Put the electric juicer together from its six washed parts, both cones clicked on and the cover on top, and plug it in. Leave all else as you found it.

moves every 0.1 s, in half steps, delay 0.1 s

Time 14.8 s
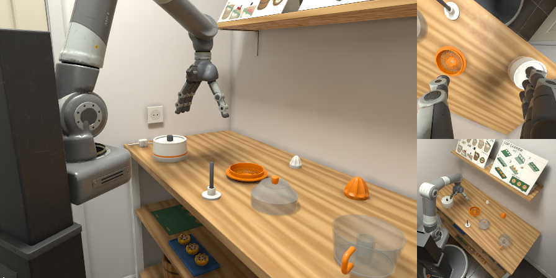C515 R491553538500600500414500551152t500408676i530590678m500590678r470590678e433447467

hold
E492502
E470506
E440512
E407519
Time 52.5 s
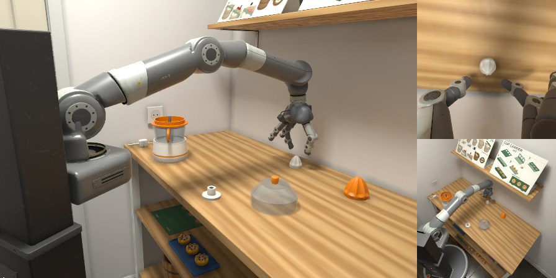C515 R584590545512599507450500586063t500456676i530625656m500542678r470623659e491505493

hold
R493516503t500501500i500499501m500498500r500502498
R489536502t500506499i500497503m500491498r500500499
R492554500t500501500i500500501m500497499r500502498
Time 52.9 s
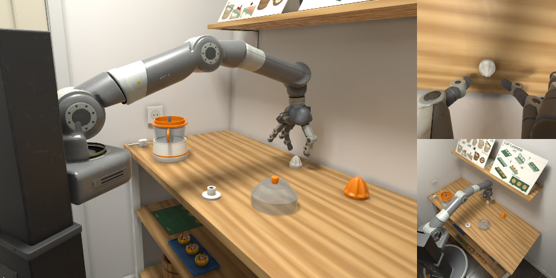C515 R583594545512599507449500586060t500457676i530624657m500540678r470622659e490504493

R498558500t500506500i500496503m500491499r500500499
R500548500500500502500t500502501i500501499m500498501r500504496
R500530500t500511501m500490501
R500512500t500511500m500491501r500506495
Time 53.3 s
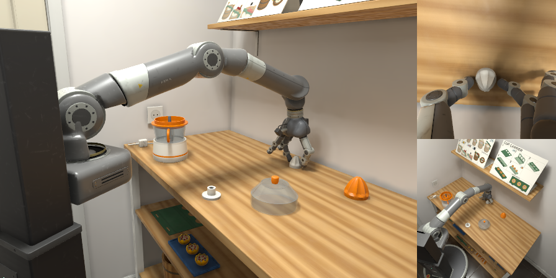C515 R583604545511599507449500586049t500462676i530621660m500533678r470619662e492509494

R498504500t500511500m500496500
Rt500502499m500497499
Rt500506498i500499500m500488496r500500499
Rt500510496i500495504m500479493r500494505
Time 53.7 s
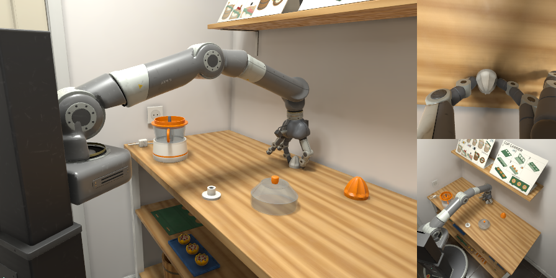C515 R582604545511599507449500586041t500466676i530622659m500531678r470624658e492509493

Rt500513496i500492506m500477493r500492506
Rt500514496i500493505r500492506
Ri500495503r500492506
Ri500498501r500492505
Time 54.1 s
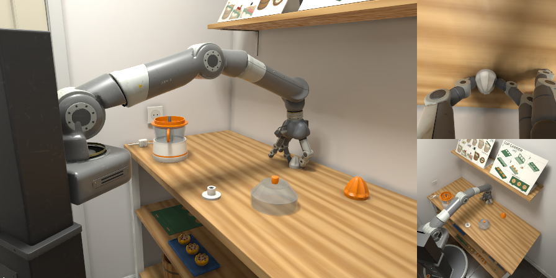C515 R582605545511599507449500586039t500467676i530607671m500529678r470614665e492509494

Rr500492505
Ri500503498r500492505
Rr500492505
R498496500r500492505
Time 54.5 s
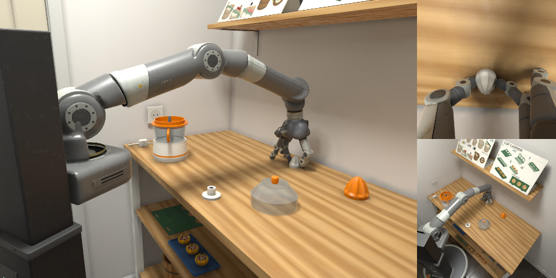C515 R582605545511599507449500586039t500467676i530603673m500529678r470606670e492509494

R496478501500498500500r500491504
R487456504500496498500
R458442508500492500500r500495502
R428438514500490500500
